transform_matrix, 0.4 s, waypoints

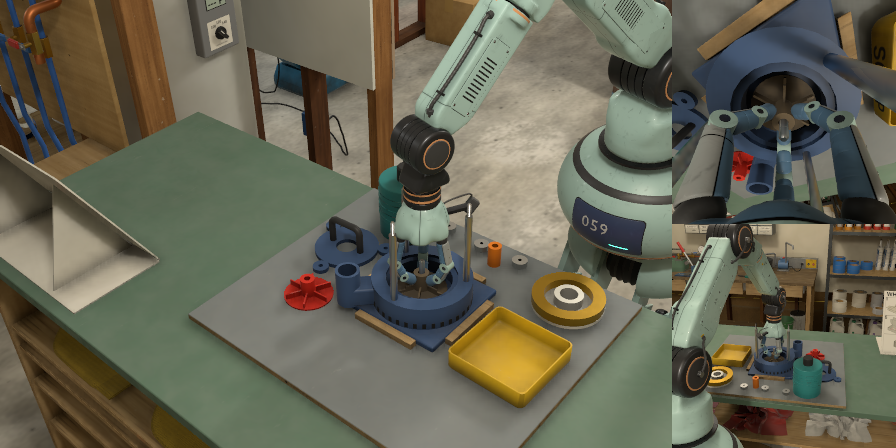R 491 -134 931, 0 0 -100, 84 54 0, 20, tips 0 -19 145, 16 9 146, -15 9 145. Camera 1331 507 1802, -58 -57 -58, -67 74 -6
matrix: -0.542 0.840 0.004 0.491 0.840 0.542 0.001 -0.134 -0.002 0.004 -1.000 0.931; gripper: 0.020; thumb: 0.000 -0.019 0.145; index: 0.016 0.009 0.146; middle: -0.015 0.009 0.145

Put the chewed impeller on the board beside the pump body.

matrix: -0.542 0.840 0.004 0.491 0.840 0.542 0.001 -0.134 -0.001 0.004 -1.000 0.955; gripper: 0.005; thumb: 0.000 -0.012 0.143; index: 0.006 0.003 0.141; middle: -0.006 0.004 0.141
